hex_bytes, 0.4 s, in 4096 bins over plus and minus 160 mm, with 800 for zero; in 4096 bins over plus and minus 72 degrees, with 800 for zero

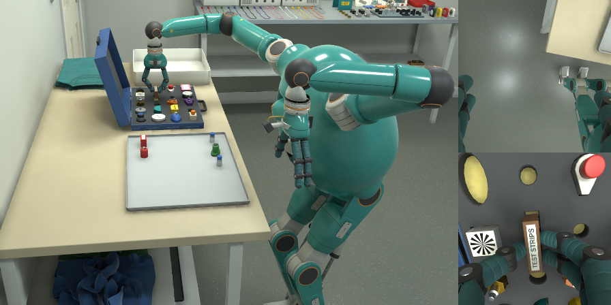R -266 763 1991, 0 100 -1, 99 0 13, 12, tips 0 -16 145, 12 12 147, -12 13 147. L 172 615 1111, -1 100 0, -30 0 95, 126, tips 0 75 145, 12 -74 147, -12 -74 147. Base. Camera 827, 2 46 89, 100 -4 0

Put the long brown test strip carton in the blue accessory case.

8058008738107F580EFFF800800800800800800800800800800800800800800800000800800800800800800800800800800800800
